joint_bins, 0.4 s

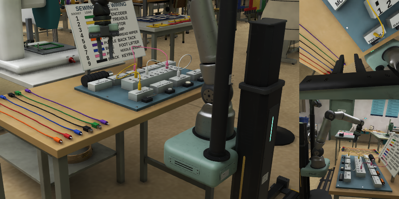R joints -1 11 25 93 3 85 58, 428 191 197, -19 6 -98, -54 -84 5, 28. Torso joints 343. Base. Camera -645 1133 539, 63 -70 -34, -74 -67 1

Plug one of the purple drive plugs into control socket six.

123 158 153 128 137 134 113 64 128 128 128 128
